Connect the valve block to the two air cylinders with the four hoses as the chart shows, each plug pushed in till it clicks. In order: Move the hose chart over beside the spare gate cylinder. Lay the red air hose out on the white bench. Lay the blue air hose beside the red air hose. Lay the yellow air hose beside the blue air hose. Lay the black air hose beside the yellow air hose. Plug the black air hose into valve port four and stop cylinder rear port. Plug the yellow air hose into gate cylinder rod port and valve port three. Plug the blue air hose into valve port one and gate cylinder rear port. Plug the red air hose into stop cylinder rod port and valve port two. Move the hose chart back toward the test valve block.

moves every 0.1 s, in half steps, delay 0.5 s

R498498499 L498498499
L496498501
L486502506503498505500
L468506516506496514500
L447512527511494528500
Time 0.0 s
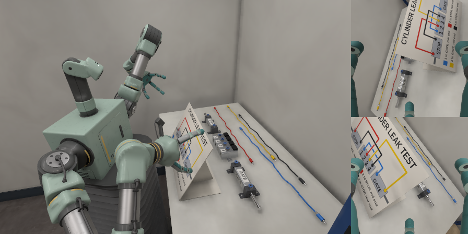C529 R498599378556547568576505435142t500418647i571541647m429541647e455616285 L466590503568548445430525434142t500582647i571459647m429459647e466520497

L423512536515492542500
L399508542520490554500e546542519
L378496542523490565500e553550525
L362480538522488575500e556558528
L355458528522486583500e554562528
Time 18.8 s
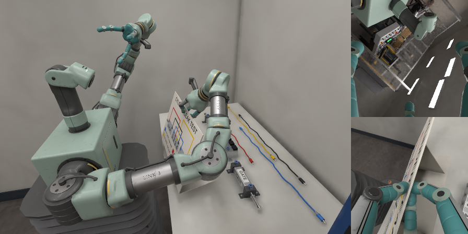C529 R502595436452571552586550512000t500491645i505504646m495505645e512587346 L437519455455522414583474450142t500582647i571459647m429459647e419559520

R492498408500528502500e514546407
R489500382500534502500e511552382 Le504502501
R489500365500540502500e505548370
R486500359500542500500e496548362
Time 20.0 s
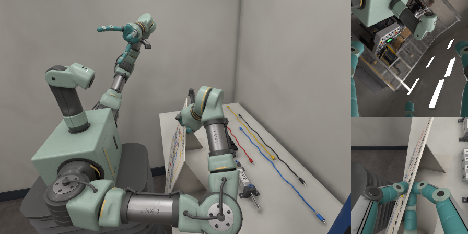C529 R500595405472571565585550482000t500491645i505504646m496505645e512599313 L437519455455522414583474450142t500582647i571459647m429459647e419559520

R508498378500544500500
R509498380500544500500
R513498383500544500500
R513498383500544500500
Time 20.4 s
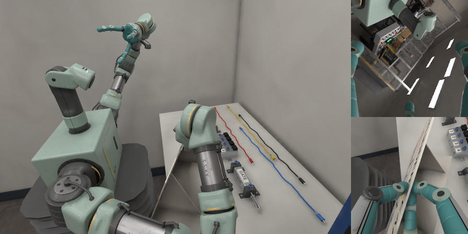C529 R499596383488570570578551462000t500491645i505504646m495505645e506602291 L437519455455522414583474450142t500582647i571459647m429459647e420559520

R515498385500544502500
R515498385500544502500
R516496389500546502500
R520496392500546500500e402490433
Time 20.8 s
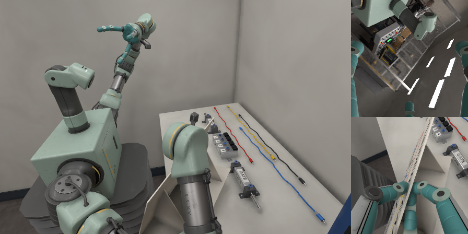C529 R501596364505571571566550445000t500491645i505504646m495505645e495603273 L437519455455521414583474450142t500582647i571459647m429459647e419559520

R532496405498546500500
R547496419498544500500
R570494444498544500500
R589494465500546500500
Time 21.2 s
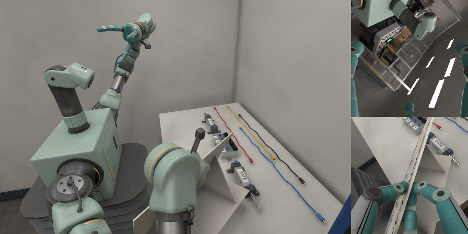C529 R504596344523571567549551429000t500491645i505504646m495505645e475602254 L437519455455522414583474450142t500582647i571459647m429459647e420559520

R607492486500546500500
R617494497500546500500
R623498504500546498500
R620508505500544498500
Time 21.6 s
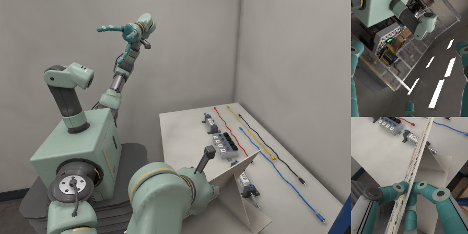C529 R509596331537571560533550420000t500491645i505504646m495505645e466601248 L437519454455522414583474450142t500582647i571459647m429459647e420559520

R596538502500536498500
R569566497500526498500
R538584485
R517582476
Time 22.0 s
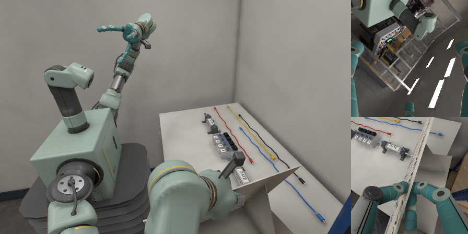C529 R525596326549572549513550415000t500491645i505504646m495505645e471600251 L437519455455522414583474450142t500582647i571459647m429459647e420559520

R504564470e464542481
R499548474t500518489i477487482m521486483
R496530481t500506497i492495495m508495495
Rt500499500i501500500m500501500
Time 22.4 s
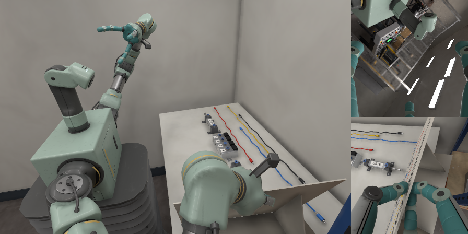C529 R542600326559572538495550414000t500491645i505504646m496505645e478601256 L437519455455522414583474450142t500582647i571459647m429459647e420559520

Rt500498500i502501500m499502500
Rt500497500i503501500m498502500
Rt500497499i503502499m497502499
Rt500488500i511506500m489505501
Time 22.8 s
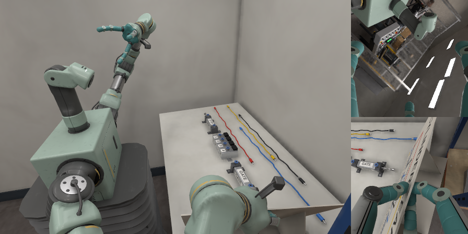C529 R544612323560571537493550414000t500491645i505504646m495505645e473608254 L437519454455522414583474450142t500582647i571459647m429459647e419559520

Rt500487500m489505501
R498498500t500492501i509505501m490504502
hold
hold
